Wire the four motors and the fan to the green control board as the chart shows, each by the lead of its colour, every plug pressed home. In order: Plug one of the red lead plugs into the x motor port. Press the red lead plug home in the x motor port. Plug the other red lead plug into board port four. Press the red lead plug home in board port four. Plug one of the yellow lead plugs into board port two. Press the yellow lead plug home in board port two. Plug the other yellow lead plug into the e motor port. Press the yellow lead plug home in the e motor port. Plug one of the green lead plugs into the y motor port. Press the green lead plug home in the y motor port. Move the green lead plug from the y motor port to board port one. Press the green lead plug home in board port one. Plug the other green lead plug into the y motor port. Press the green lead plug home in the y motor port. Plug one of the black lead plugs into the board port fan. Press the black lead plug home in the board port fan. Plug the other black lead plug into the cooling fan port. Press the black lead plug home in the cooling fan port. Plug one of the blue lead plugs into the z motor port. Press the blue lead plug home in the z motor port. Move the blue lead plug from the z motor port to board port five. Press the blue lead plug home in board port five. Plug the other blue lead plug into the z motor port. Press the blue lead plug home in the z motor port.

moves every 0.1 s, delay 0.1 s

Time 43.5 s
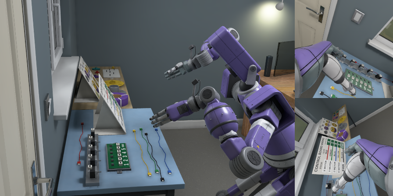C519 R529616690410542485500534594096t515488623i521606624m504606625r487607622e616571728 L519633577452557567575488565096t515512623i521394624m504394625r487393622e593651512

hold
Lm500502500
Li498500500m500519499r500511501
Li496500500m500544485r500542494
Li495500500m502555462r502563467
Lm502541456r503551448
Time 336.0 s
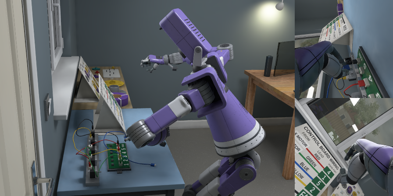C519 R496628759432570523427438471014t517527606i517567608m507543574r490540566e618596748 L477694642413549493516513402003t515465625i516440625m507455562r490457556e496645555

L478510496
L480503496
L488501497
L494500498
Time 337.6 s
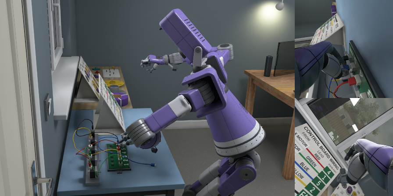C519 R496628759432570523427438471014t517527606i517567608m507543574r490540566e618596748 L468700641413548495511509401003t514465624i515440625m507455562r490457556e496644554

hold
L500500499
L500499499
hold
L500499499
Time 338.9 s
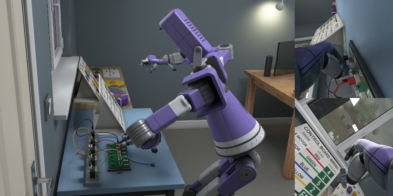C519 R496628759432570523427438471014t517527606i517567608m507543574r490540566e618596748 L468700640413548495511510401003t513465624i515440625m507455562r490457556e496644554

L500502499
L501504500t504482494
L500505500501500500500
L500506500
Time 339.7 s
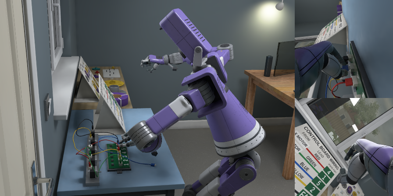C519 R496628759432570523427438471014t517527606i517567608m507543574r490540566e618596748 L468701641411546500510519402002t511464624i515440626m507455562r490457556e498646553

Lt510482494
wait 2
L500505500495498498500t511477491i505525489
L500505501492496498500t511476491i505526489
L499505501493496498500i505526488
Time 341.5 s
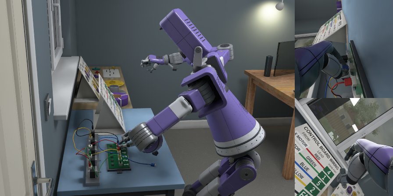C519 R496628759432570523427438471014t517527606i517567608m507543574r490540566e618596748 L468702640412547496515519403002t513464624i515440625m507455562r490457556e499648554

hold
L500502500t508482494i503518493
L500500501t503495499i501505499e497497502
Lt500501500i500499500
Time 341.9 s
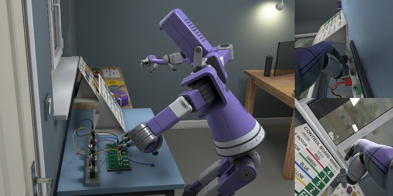C519 R496628759432570523427438471014t517527606i517567608m507543574r490540566e618596748 L468702640412547496515519403002t513464624i515440625m507455562r490457556e499648554

Li500499500
Lt500501500i500498500
Lt500502500i499498500
Lt500503500i499497500
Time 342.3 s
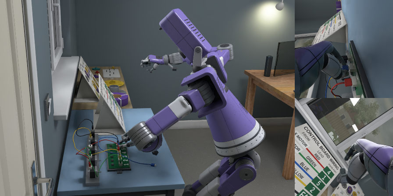C519 R496628759432570523427438471014t517527606i517567608m507543574r490540566e618596748 L468702641412547496515519403006t513467625i515437626m507455562r490457556e498647554

L500499500
L500494500t501503500i500499500m500500502r500501504
L499489500502500501500t502502500m500501507r500502506
L498487500i500501500m500501505r500502507
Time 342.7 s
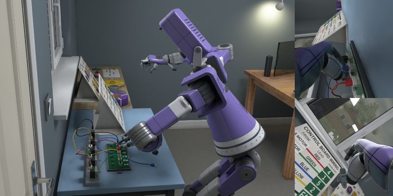C519 R496628759432570523427438471014t517527606i517567608m507543574r490540566e618596748 L468701641412548496515519403010t513470625i515435626m507455563r490458557e498647554

L499488501502500500500m500501508r500501505
L499492501t501500500r500500504
Lm500500505
hold
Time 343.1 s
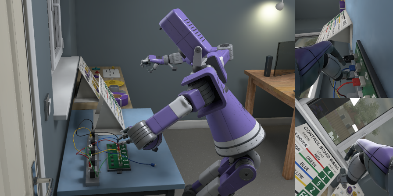C519 R496628759432570523427438471014t517527606i517567608m507543574r490540566e618596748 L468696641412547497515521403010t514471625i515435626m507457572r490460564e498645552

hold
L499500499t500494500i501506500
L498500499
L498500499t500494500i501507500
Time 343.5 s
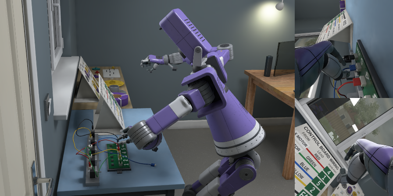C519 R496628759432570523427438471014t517527606i517567608m507543574r490540566e618596748 L467696641412547497515521403007t515468625i515438626m507456574r490459566e498645552

Lt500495500i500506500
Lt500495500i500506500
Lt500495500i501507500
L501502500t500494500i501507499
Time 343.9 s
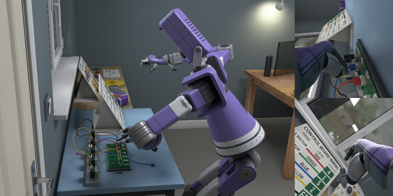C519 R496628759432570523427438471014t517527606i517567608m507543574r490540566e618596748 L467696641412547497515521403000t515462625i516445626m507456574r490459566e498645552

L502503500t500493500i501508498
L502504500t500492499
L502505500t501495499i501505499
L502506499500500500500t502491497i502510497r500500499
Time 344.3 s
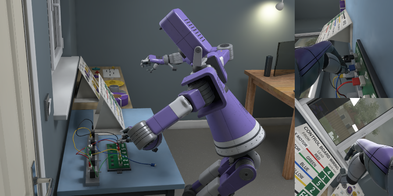C519 R496628759432570523427438471014t517527606i517567608m507543574r490540566e618596748 L467697641412547497515521403000t514460626i516446626m507456574r490459566e498645552

L502508499t503487495i503514495m500500497r500500497
L502509498t504485494i503516494e500502502
L502510498t504486495m500500497r500500497e500501502
L501512497m500500497r500500497
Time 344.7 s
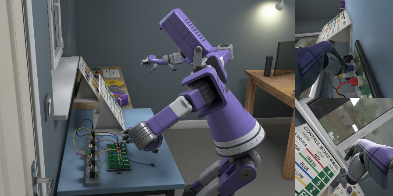C519 R496628759432570523427438471014t517527606i517567608m507543574r490540566e618596748 L468698641411546497514522404000t512458625i518447626m507456571r490459563e498646553

L501513496m500500497
L501511497m500500497r500499497
L500510496m500500497r500499497
Lm500500497
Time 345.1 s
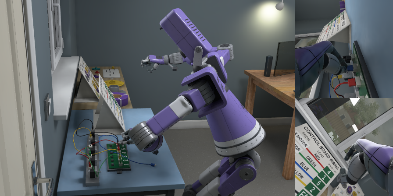C519 R496628759432570523427438471014t517527606i517567608m507543574r490540566e618596748 L468699641411546498514523404000t511456624i518446627m507456568r490459560e499647553

Lm500500497r500499497
Lm500500497
Lm500499498
Lr500499499
hold
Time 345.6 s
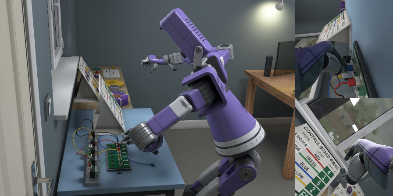C519 R496628759432570523427438471014t517527606i517567608m507543574r490540566e618596748 L468699641411546498514523404000t511456624i518445627m507455563r490457556e499647553

L500508496
L500505498t504496498i500510496m500500502r500501502
L500502500t504508500i499497499m500501507r500503506
L500501500t504516501i498489499r500501507
Lt505517501i499487499r500502508
Lt503516500i498488499m500500502
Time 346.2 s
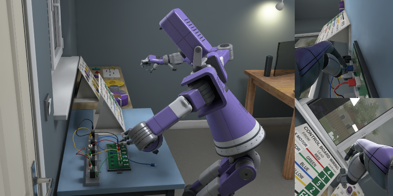C519 R496628759432570523427438471014t517527606i517567608m507543574r490540566e618596748 L468699641412547497515522404000t513461624i516442626m507456569r490459561e498647553

L501500500t501507500i499496500m500500502
L504498501501500501500t500501500r500500501
L509496502501501502500m499500502
L514493503501501502500m499500502
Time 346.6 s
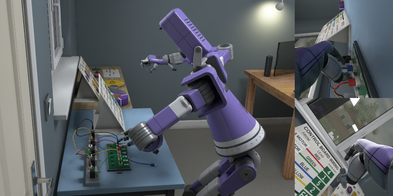C519 R496628759432570523427438471014t517527606i517567608m507543574r490540566e618596748 L469699641412546497515522404016t515475624i515432625m507457571r490460566e499647553

L517490503m500500502
L512482502m500500502e497497500
L505475501i500501500e494490498
L500471500e494486496
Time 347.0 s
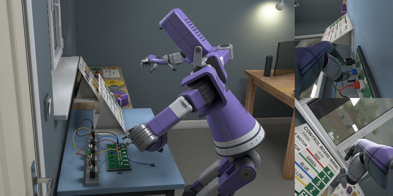C519 R496628759432570523427438471014t517527606i517567608m507543574r490540566e618596748 L475694642411545498513523404015t515474624i515432625m506457573r490460566e499648553

L500472500e496487496
L500482500t500499500
L500493500
hold
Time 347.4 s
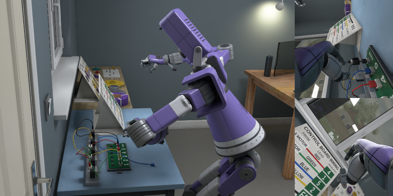C519 R496628759432570523427438471014t517527606i517567608m507543574r490540566e618596748 L475684642411545498513523404014t515474624i515433625m506457574r490460566e497643551

L500500500
hold
Lt500504501i500495501
Lt499516502i499482502
Lt500529501i500473501
Lt500532498i500469497
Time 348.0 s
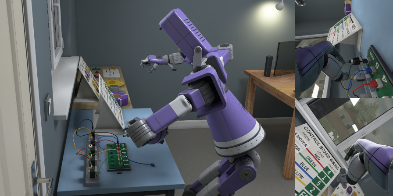C519 R496628759432570523427438471014t517527606i517567608m507543574r490540566e618596748 L475684642411545498514523404022t515478625i515426627m506457574r490460566e497643551

Lt500525497i501479496
Lt500513497
hold
hold
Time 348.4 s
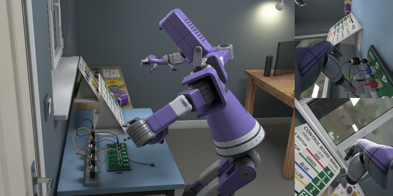C519 R496628759432570523427438471014t517527606i517567608m507543574r490540566e618596748 L475684642411545498514523404068t515509624i515396624m506457574r490460566e497643551

hold
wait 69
L502500499504503496500t500496501i500504501
L504500498508507493500t500488502i500512502
L505500497510509490500t500485501i500517498
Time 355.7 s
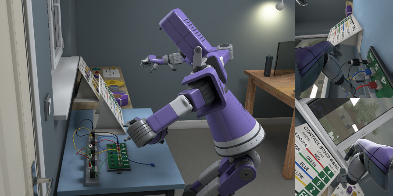C519 R496628759432570523427438471014t517527606i517567608m507543574r490540566e618596748 L475684642412548502512526404068t515510623i515397624m506457574r490460566e497642550

L506501496510511489500t500486496i500514495
L506501496510511488500t500489491i500511488
L507501495509512487500t501489484i501511485
L508501495507512486500t501490486i501510488
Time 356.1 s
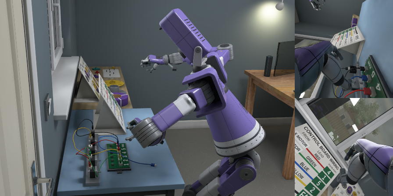C519 R496628759432570523427438471014t517527606i517567608m507543574r490540566e618596748 L478685641423560522503538407040t515491618i515418616m506457574r490460566e502637540

L509501493506512486500t501489491i501510494
L509501492504512485500t501489496i501509499
L509502492503512485500i501505500e511484485
L508502491502511485500t500498499i500504500
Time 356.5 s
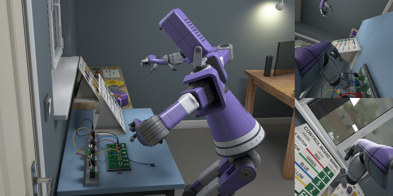C519 R496628759432570523427438471014t517527606i517567608m507543574r490540566e618596748 L482685639439571536496543410022t517480607i517429608m506457574r490460566e508631531

L509503490501511484500i500502500
L510503489500510483500t500501500
L510503489499509483500t500497500
L510504488498509483500t500500501
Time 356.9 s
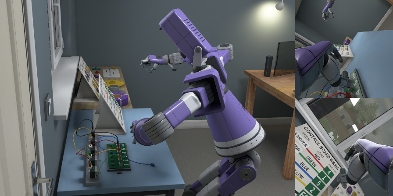C519 R496628759432570523427438471014t517527606i517567608m507543574r490540566e618596748 L488687634466582545493546411018t517477606i517433608m506457574r490460566e512626526

L510505488498509483500t500497499i501504498m500500499r500500499
L510506487498508482500t500498500i500501500m500499500r501500500
L509506487497507482500t500497499i500503499m500500499r500499500
L509507486495506482500t500499501i499498501m500500501r500500501
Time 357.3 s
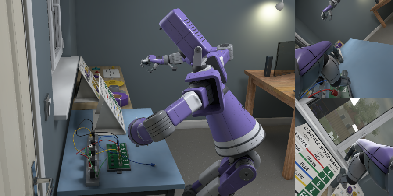C519 R496628759432570523427438471014t517527606i517567608m507543574r490540566e618596748 L493689629492589545493544411014t517474606i518435607m506456574r490460566e513623525

L509509486494506483500
L510511485493506483500
L510511485492507484500i500499500
L509512484490507485500
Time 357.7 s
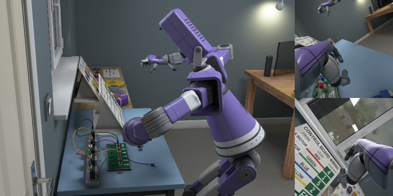C519 R496628759432570523427438471014t517527606i517567608m507543574r490540566e618596748 L497693624515592537496538408014t517473607i517433608m506457574r490460566e511620526

L508513484489507486500
L508515484487507487500
L508516484486508488500
L508517485486508490500e486504514
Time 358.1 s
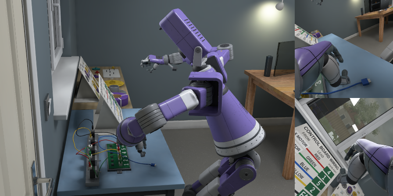C519 R496628759432570523427438471014t517527606i517567608m507543574r490540566e618596748 L502699615538591517492522403014t517473607i517433608m506457574r490460566e506618530

L507517485486508492500e489507512
L507516486486507493500e490506511
L505513489488506495500e490504511
L503508493493503497500e494502507
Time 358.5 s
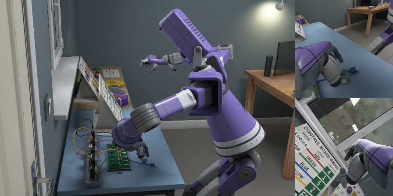C519 R496628759432570523427438471014t517527606i517567608m507543574r490540566e618596748 L505705608549587495483504402014t517473607i517433608m506457574r490460566e501620536

L501503497497501499500
hold
hold
L508505501500493500500e509505491
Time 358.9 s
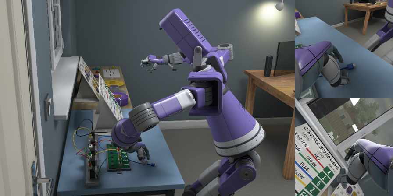C519 R496628759432570523427438471014t517527606i517567608m507543574r490540566e618596748 L505707607550586490481500402014t517473607i517433608m506457574r490460566e499620538

L516511502501487500500e518510483
L517513501501490501500e515511487
L511512500500496501500
L505509501
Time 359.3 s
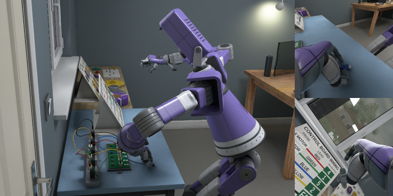C519 R496628759432570523427438471014t517527606i517567608m507543574r490540566e618596748 L511711607550586497493500400014t517473607i517433608m506457574r490460566e504623533

L501506500
L500503500
hold
hold
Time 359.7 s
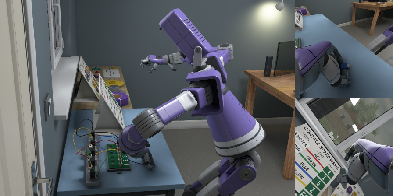C519 R496628759432570523427438471014t517527606i517567608m507543574r490540566e618596748 L511713607550586497493500400014t518473606i517433608m506457574r490460566e504625534

L500502500t500497500i500503500
Lt500495500i500505500
hold
Li501505500
Li500505500
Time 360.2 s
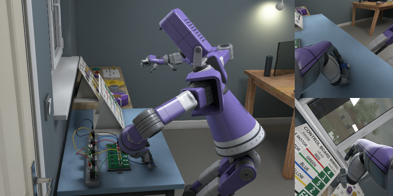C519 R496628759432570523427438471014t517527606i517567608m507543574r490540566e618596748 L511713607550586497493500400008t518469606i518436607m506457574r490460566e504625534

Lt499499500
L500499499t499500500i500500501
L500495499t500498499i501504499m500500499r500500499
L500490500t500494497i501507497m500500497r500500497
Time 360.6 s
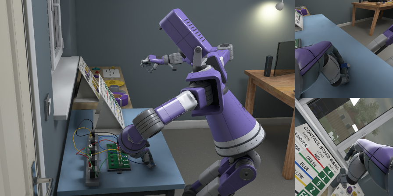C519 R496628759432570523427438471014t517527606i517567608m507543574r490540566e618596748 L511713607550586497493500400006t518468606i518439608m506457574r490460566e504625534

L500487500t500495498i501506497
L501485500i501505498m500500497r500500497
L500484500t500496499m500500497r500500497
L500489500m500500497r500500497
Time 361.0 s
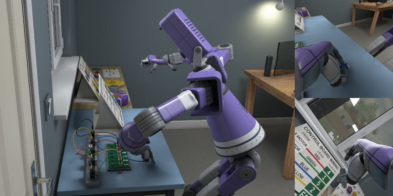C519 R496628759432570523427438471014t517527606i517567608m507543574r490540566e618596748 L511708607550586497493500400004t518468606i518440608m506457571r490460563e505622532

Lm500500497r500500497
hold
Lm500500497r500499497
hold
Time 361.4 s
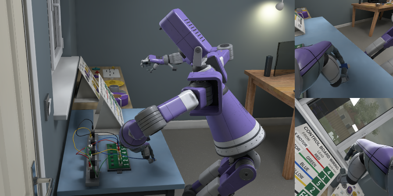C519 R496628759432570523427438471014t517527606i517567608m507543574r490540566e618596748 L511705607550586497493500400004t518467606i519440608m506457568r490460560e505621531

hold
L499498501501499500500m500499498r500499499
L494492504505496502500t501494497i501507496r500498499
L488485506510492504500t501492496i501509495
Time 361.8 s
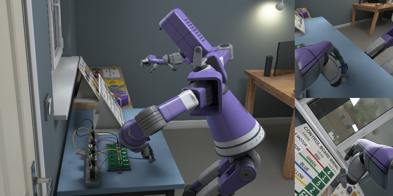C519 R496628759432570523427438471014t517527606i517567608m507543574r490540566e618596748 L511705607550586497494500400004t518467606i519440608m506456565r490459557e506621531

L483480507513489506500m500499499
L481479507513489507500t501490495i502511494r500500499
L480478508513489509500t500491496i502510495m500500499
L480478509512490510500m500500499
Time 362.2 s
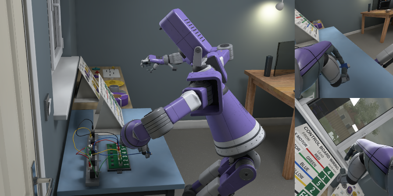C519 R496628759432570523427438471014t517527606i517567608m507543574r490540566e618596748 L506699611545588515505514401005t518467606i518440608m506455564r490457557e512620525

L479478509511490511500t500489495i502511494
L478479509510490513500t501490495
L477480508509491515500t501491496i502510495
L476480507507491515500
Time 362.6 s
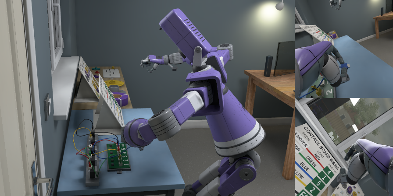C519 R496628759432570523427438471014t517527606i517567608m507543574r490540566e618596748 L495689616525589537516534407005t518467607i518441608m506455563r490457556e519620521

L475483507505492516500
L473483506504492517500
L472485506502492517500
L472486505501492517500t500490495i502510494
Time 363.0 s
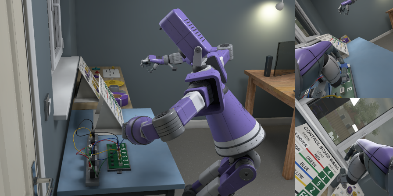C519 R496628759432570523427438471014t517527606i517567608m507543574r490540566e618596748 L484681619500589546517546413005t518467607i518441608m506455563r490457556e521619519

L471487505500492517500
L470488504499492518500
L468488504498492518500i502510495
L468490503497492517500t501489494i502511493
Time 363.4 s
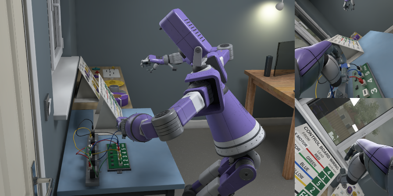C519 R496628759432570523427438471014t517527606i517567608m507543574r490540566e618596748 L471675622473585545515550415005t518467607i518441608m506455563r490457556e520619520

L466493502495492517500t501490495i502511494
L466497502494492516500t501491496i502510495
L465501501492492515500
L466506499490492514500t500489494i502511493
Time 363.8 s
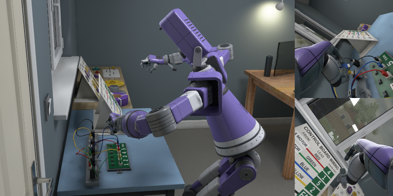C519 R496628759432570523427438471014t517527606i517567608m507543574r490540566e618596748 L456672623449578537513549414005t518467607i518441608m506455563r490457556e514617523

L467509498488493513500t501487493i502513492
L468512497486494512500t501485492i502515491
L470513496485495511500t501483491i502516490
L472516496485495510500t501482489i501518488
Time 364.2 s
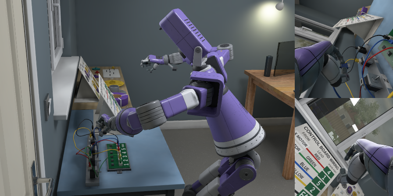C519 R496628759432570523427438471014t517527606i517567608m507543574r490540566e618596748 L441675622432571519513537408005t518467606i520441609m506455563r490457556e505614531

L476520497487496509500t502481488i502518487
L483523498490498507500e489513513
L492523499t502481489e494518509
L499518499499499500500t501484491i504515490r500499500
